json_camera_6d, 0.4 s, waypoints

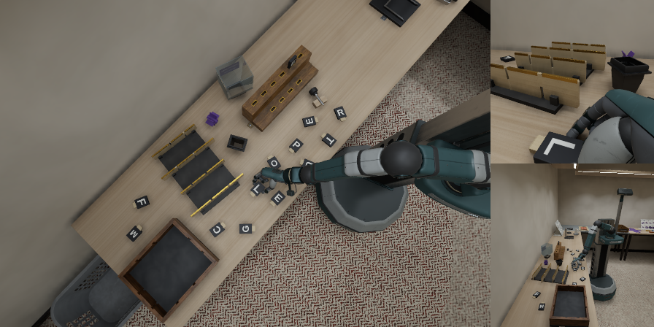R 60 98 1210, -46 61 64, -72 -68 13, 21, tips 16 22 124, 16 71 125, 6 43 72. Base. Camera 1221, 0 -19 -98
{"arm": {"position": [0.060, 0.098, 1.210], "rotation": [-0.517, 0.403, -0.755, -0.723, -0.678, 0.134], "gripper": 0.021, "thumb": [0.016, 0.022, 0.124], "index": [0.016, 0.071, 0.125], "middle": [0.006, 0.043, 0.072]}, "base": [0.000, 0.000, 0.000]}

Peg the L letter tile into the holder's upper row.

{"arm": {"position": [0.061, 0.096, 1.199], "rotation": [-0.516, 0.403, -0.756, -0.724, -0.677, 0.133], "gripper": 0.006, "thumb": [0.015, 0.030, 0.123], "index": [0.016, 0.064, 0.124], "middle": [0.006, 0.043, 0.068]}, "base": [0.000, 0.000, 0.000]}
